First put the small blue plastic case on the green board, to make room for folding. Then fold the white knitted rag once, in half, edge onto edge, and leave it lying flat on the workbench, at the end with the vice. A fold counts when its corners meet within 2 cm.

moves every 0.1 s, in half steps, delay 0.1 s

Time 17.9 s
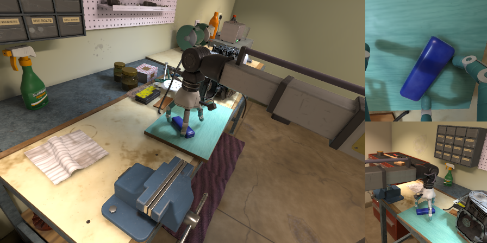C535 R518605394500600500416500445117t500405640i545527648m455526648e538543379

hold
hold
R500490500e501490498
R500474500t500501500e501474498
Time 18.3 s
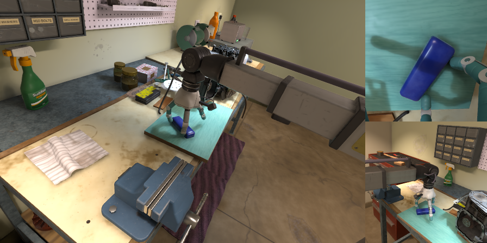C535 R518605394500600500416500445117t500397635i542524647m458524647e538543379

R500458500e501462498
R500452500e501456498
R500454500e501454498
R500466500e501468498
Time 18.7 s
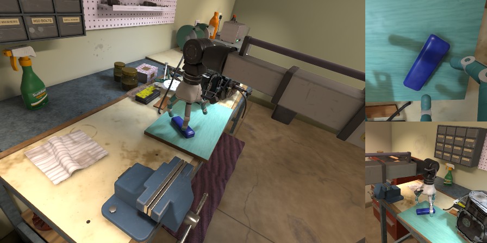C535 R518598394500600500416500445116t500398635i542524647m458524647e538536379

hold
hold
R497502497
R481500488500508500500
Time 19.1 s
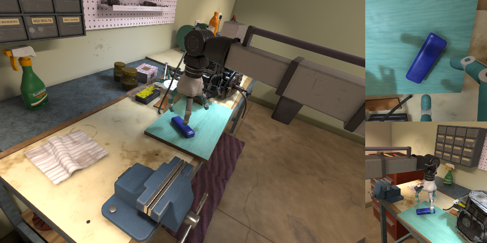C535 R518593394500600500416500445116t500398635i542524647m458524647e538532379

R460500477500518500500
R440500466500526500500
R426500458500530500500
R418500452500534500500
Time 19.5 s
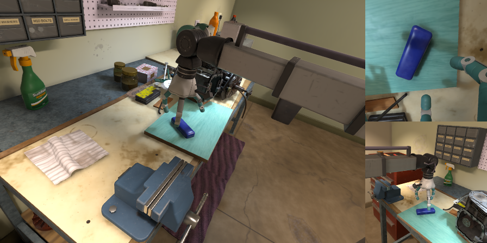C535 R510593389500600500411500455116t500398635i542524647m458524647e531532375

R412500450500536500500
R411500448500538500500
R411500448500538500500
R411500449499538502500
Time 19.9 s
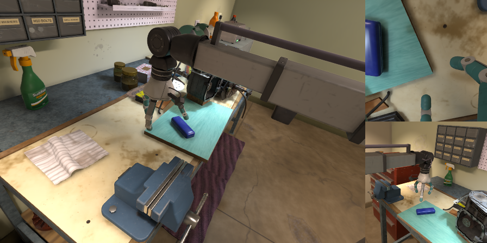C535 R492593378500600500402500481116t500398635i542524647m458524647e514532366

R411500449499538502500
R411500449500536500500
R411500448500536500500
R411500448500538500500
